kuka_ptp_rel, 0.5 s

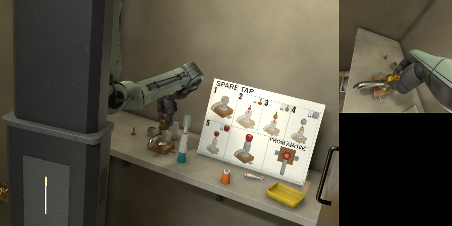R joints 35 1 100 36 -90 -72, 481 -126 117, 1 -1 -100, 75 66 0, 9, tips 18 36 148, 21 73 150, 8 54 75, -13 52 68. Torso joints 828. Camera -1039 -495 758, 91 21 -36, 27 -96 11

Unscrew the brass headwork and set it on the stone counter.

PTP_REL {A1 -1.67, A2 8.99, A3 -11.32, A4 1.31, A5 -15.41, A6 -24.34}
GRIP(0.0)
